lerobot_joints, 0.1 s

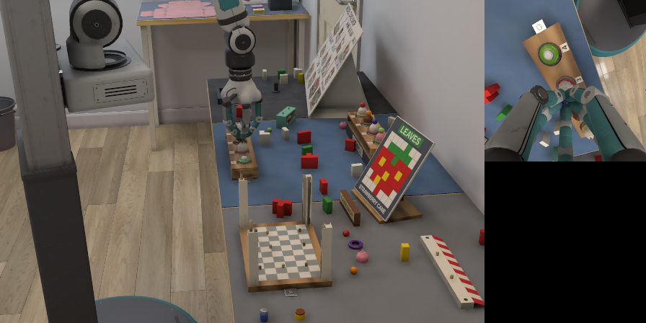R joints 6 26 137 0 17 -92, 402 -35 91, 0 0 -100, 7 100 0, 9, tips 0 -11 146, 11 -4 146, 8 10 146, -7 11 147, -12 -4 146. Torso joints 751. Base. Camera -121 -1567 756, 29 86 -42, 94 -33 -3
{"j1.pos": 5.9, "j2.pos": 25.8, "j3.pos": 137.4, "j4.pos": -0.1, "j5.pos": 16.9, "j6.pos": -91.9, "grip.pos": 6, "thumb_x.pos": 0.0, "thumb_y.pos": -11.3, "thumb_z.pos": 146.3, "index_x.pos": 10.6, "index_y.pos": -3.7, "index_z.pos": 146.1, "middle_x.pos": 7.9, "middle_y.pos": 9.8, "middle_z.pos": 146.3, "ring_x.pos": -7.2, "ring_y.pos": 11.3, "ring_z.pos": 146.6, "little_x.pos": -12.0, "little_y.pos": -3.7, "little_z.pos": 145.6, "t1.pos": 751.1, "forward.pos": 0.0, "left.pos": 0.0, "turn_left.pos": 0.0}

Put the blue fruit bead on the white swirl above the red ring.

{"j1.pos": 6.1, "j2.pos": 28.4, "j3.pos": 136.9, "j4.pos": -0.1, "j5.pos": 14.7, "j6.pos": -92.1, "grip.pos": 4, "thumb_x.pos": 0.0, "thumb_y.pos": 6.8, "thumb_z.pos": 133.8, "index_x.pos": -14.4, "index_y.pos": 5.2, "index_z.pos": 127.0, "middle_x.pos": -7.8, "middle_y.pos": -11.4, "middle_z.pos": 127.8, "ring_x.pos": 8.2, "ring_y.pos": -11.6, "ring_z.pos": 126.9, "little_x.pos": 12.3, "little_y.pos": 3.1, "little_z.pos": 128.2, "t1.pos": 751.1, "forward.pos": 0.0, "left.pos": -0.1, "turn_left.pos": 0.0}
